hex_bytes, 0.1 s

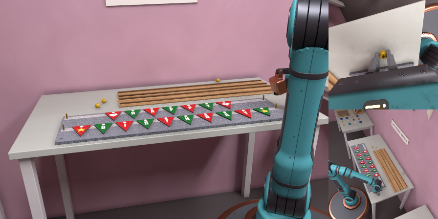R 532 473 1182, 0 100 0, 19 0 -98, 20. Camera 499, -1 38 93, 100 3 0

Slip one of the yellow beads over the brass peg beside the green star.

77F7EF765800800800FEF
